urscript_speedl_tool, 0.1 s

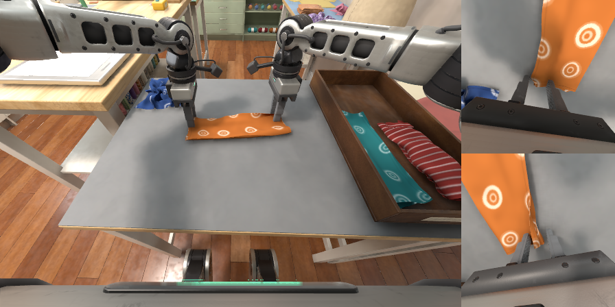R 141 336 412, 0 100 -8, -6 8 99, 33. L -118 335 389, 0 100 -9, 5 -9 -100, 35. Base. Head 0 53. Camera 352, 0 80 61, 100 0 0

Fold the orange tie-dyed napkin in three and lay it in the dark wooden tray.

speedl(in_tool([0.000, 0.001, 0.013, 0.00, 0.00, 0.00]), a=5) # right
rq_move(179) # right
speedl(in_tool([0.000, 0.000, 0.011, 0.00, 0.00, 0.00]), a=5) # left
rq_move(173) # left
set_base([0.000, 0.000, 0.00])
set_head([0.00, 0.00])
